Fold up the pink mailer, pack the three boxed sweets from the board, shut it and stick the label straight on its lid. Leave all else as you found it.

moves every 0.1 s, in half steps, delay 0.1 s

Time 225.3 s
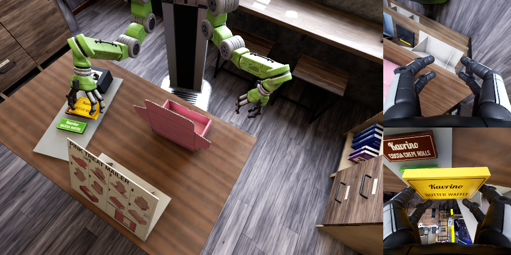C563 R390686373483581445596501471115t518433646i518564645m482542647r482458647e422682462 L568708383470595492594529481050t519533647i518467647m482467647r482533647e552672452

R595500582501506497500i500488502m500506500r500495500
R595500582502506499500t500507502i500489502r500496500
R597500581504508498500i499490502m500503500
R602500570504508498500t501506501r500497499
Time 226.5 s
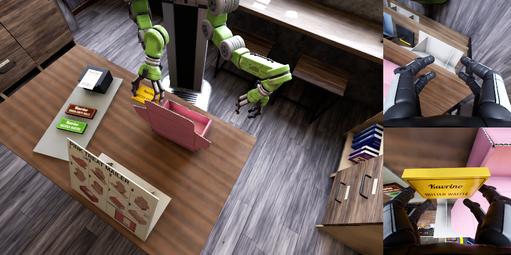C563 R454687385474582449590501456115t519433646i518564645m482544647r482457647e447682477 L568708383470595492594528481050t519533647i518467647m482467647r482533647e552672452

R598496428499504498500t500507502i500489502m500505500r500495500
R597498427i500490502
R597498427t500506502m500503500r500497500
R597498427
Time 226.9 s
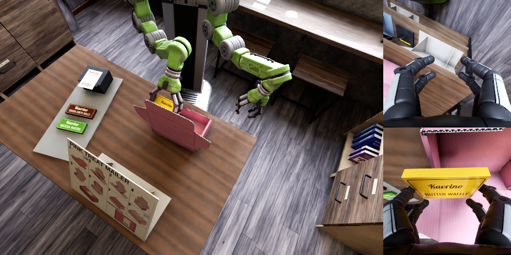C563 R475686370472582451588501453116t519433646i518565645m482549647r482451647e459674462 L568708383470595492594528481050t519533647i518467647m482467647r482533647e552672452

R591496432t499508501i500487502m500499500r500501500
R559496457t499512502i500482502m500492500r500508500
R521496485t500516502i500476502m500486499r500514499
R501498502i500475502
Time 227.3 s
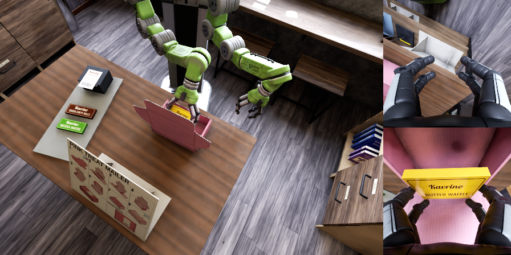C563 R490686359472582451588501453115t518434646i518564645m482546647r482455647e470665451 L569708383470595492594529481050t519533647i518467647m482467647r482533647e552672452

Rt500512502i500480502m500497500r500503500
R499498503497500499500t500509502i500483502m500505501r500495501
Rt500508502i500485502m500508501r500492501
R501516506t500507502i500488502m500508500r500492500
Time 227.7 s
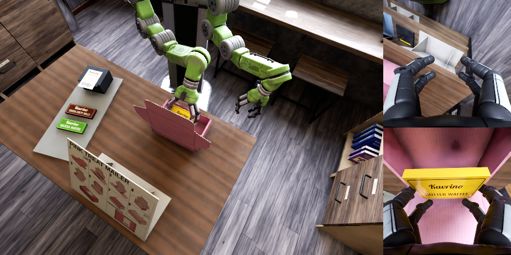C563 R490686359473582449588500453115t518433646i518564645m482541647r482459647e470666451 L568708383470595492594528481050t519533647i518467647m482467647r482533647e552672452

R504544516504500498500i500489502m500506500r500494500
R507566523t500507502m500505500r500495500
R509572527503500496500i500490502
R506566521504500498500t500506501
